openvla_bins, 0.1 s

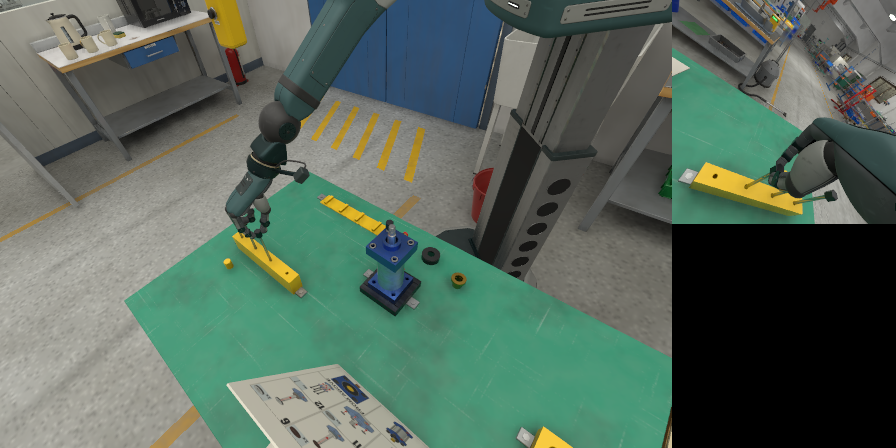R -170 15 688, 11 68 72, -86 42 -27, 2, tips 15 35 124, 16 60 126, 6 44 69. Base. Camera 645, -11 -68 -72

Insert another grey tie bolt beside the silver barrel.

128 126 126 128 128 128 0 128 128 128 128 128 128 128 128 128 128 128 128
